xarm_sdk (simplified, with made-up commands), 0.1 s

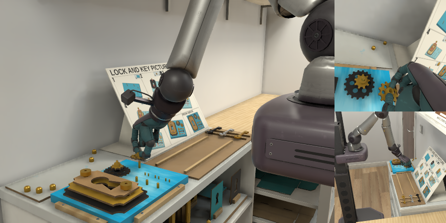R 498 -44 47, 7 12 -99, 87 -50 0, 4, tips 18 33 106, 19 59 108, 6 45 62, -10 43 56, -22 41 51. Base. Camera 7 582 346, 53 -82 -22, -84 -55 0
arm.set_servo_cartesian([498.1, -44.0, 47.2, 179.8, -7.9, 60.1])
arm.set_gripper_position(33)
arm.move_thumb(17.7, 33.4, 106.0)
arm.move_index(18.6, 58.8, 108.3)
arm.move_middle(6.4, 45.4, 62.4)
arm.move_ring(-9.8, 42.8, 55.7)
arm.move_little(-21.8, 41.2, 50.9)
base.move(0.0, 0.0, 0.0)

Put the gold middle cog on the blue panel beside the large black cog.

arm.set_servo_cartesian([497.7, -43.8, 44.5, 179.0, -7.4, 60.7])
arm.set_gripper_position(2)
arm.move_thumb(17.7, 36.4, 104.3)
arm.move_index(19.4, 53.7, 105.6)
arm.move_middle(6.4, 45.0, 62.7)
arm.move_ring(-9.9, 43.0, 55.6)
arm.move_little(-21.2, 40.8, 51.6)
